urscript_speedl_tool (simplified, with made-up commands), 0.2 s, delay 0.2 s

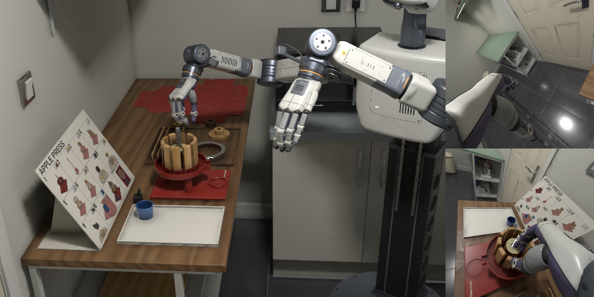R -145 830 1822, 17 96 -22, -72 -3 -69, 20, tips 15 29 125, 24 64 126, 7 64 125, -10 41 65, -21 39 59. L 139 642 1300, 0 100 0, 59 0 81, 96, tips 15 12 123, 21 -106 124, 4 -106 125, -13 -107 122, -28 -104 102. Base. Camera 1059, -2 46 89, 100 4 0

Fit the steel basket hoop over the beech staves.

right: speedl(in_tool([0.003, -0.002, -0.009, 0.00, 0.00, 0.00]), a=5)
right: rq_move(202)
right: set_thumb([0.000, 0.000, 0.000])
right: set_index([0.000, 0.000, 0.000])
right: set_middle([0.000, 0.000, 0.000])
right: set_ring([0.000, 0.000, 0.000])
right: set_little([0.000, 0.000, 0.000])
left: speedl(in_tool([0.000, 0.000, 0.000, 0.00, 0.00, 0.00]), a=5)
left: rq_move(0)
left: set_thumb([0.000, 0.000, 0.000])
left: set_index([0.000, 0.000, 0.000])
left: set_middle([0.000, 0.000, 0.000])
left: set_ring([0.000, 0.000, 0.000])
left: set_little([0.000, 0.000, 0.000])
set_base([0.000, 0.000, 0.00])
